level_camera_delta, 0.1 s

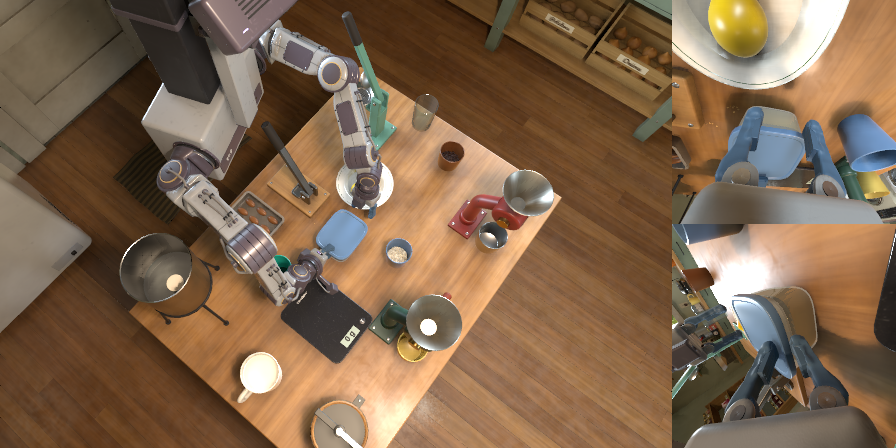R -28 1345 410, 44 66 61, -39 75 -53, 14. L 77 1337 543, -4 98 -17, 79 -7 -61, 45. Base. Camera 2274, 0 94 35, 100 0 0

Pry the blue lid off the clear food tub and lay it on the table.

R502488502499500502486 L502492502 B500500500
